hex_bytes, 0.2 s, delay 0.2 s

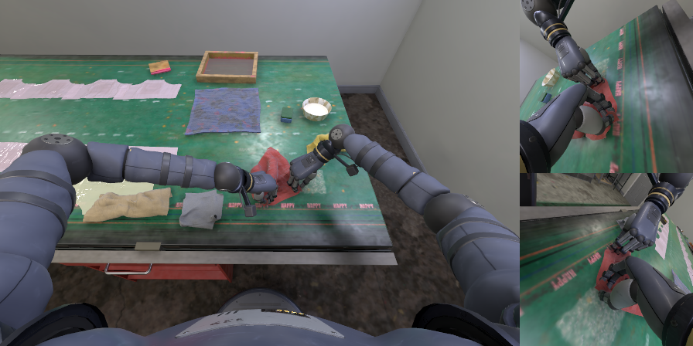R 140 634 388, -2 100 0, -94 -3 -34, 9, tips 15 36 124, 25 64 126, 6 56 124, -10 41 60, -21 40 54. L 20 627 331, 3 100 2, -89 3 -46, 0, tips 17 -40 123, 25 -55 126, 7 -53 125, -10 -43 56, -22 -42 51. Base. Head 0 55. Camera 1499, 0 82 57, 100 0 0

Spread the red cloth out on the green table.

7FE7E47F9800800800FFF8138A57BF7F17A47E17F37AF7D980180C7EB80980A7EC8007CF814800800800FFF800800800800800800800800800800800800800800800800800800800800
